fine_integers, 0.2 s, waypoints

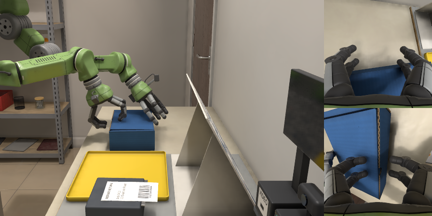R 450 -17 64, 41 2 -91, -91 -4 -41, 46, tips 18 -30 131, 18 32 131, -18 32 131, -18 -32 131. L 621 34 74, 62 -19 -76, -11 -98 16, 100, tips 18 58 146, 18 -58 147, -18 -57 146, -18 58 146. Base. Camera 582 -1134 456, 4 96 -29, 100 -3 1
45005,-1706,6393,-20217,19405,-4180,4617,1838,-3050,13086,1842,3167,13082,-1842,3202,13104,-1842,-3193,13148,62090,3355,7395,27816,-705,9874,10019,1829,5841,14619,1842,-5778,14672,-1842,-5690,14587,-1842,5830,14643,0,0,0

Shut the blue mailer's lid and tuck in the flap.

44862,-1721,5338,-20218,19422,-4139,4610,1938,-3052,13087,1842,3203,13091,-1842,3190,13117,-1842,-3232,13149,61926,3412,7003,27862,-753,9893,10054,1831,5847,14616,1842,-5793,14660,-1842,-5771,14678,-1842,5687,14674,4,2,0
